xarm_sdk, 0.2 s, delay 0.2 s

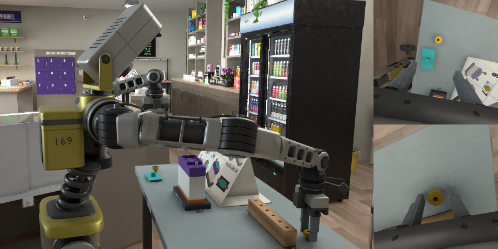R 544 -370 24, 0 0 -100, -30 -96 0, 45. L 350 378 222, 0 0 -100, 99 -16 0, 72. Base. Camera -147 -1109 479, 39 91 -16, 92 -40 1
right.set_servo_cartesian([544.3, -369.7, 23.8, -179.8, 0.1, -17.2])
right.set_gripper_position(346)
left.set_servo_cartesian([349.8, 378.2, 222.1, 179.9, 0.1, 80.6])
left.set_gripper_position(555)
base.move(0.0, 0.0, 0.0)

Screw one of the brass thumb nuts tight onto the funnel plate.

right.set_servo_cartesian([544.2, -369.7, 24.4, -179.9, 0.1, -17.2])
right.set_gripper_position(37)
left.set_servo_cartesian([350.2, 378.1, 222.6, 179.9, 0.0, 80.6])
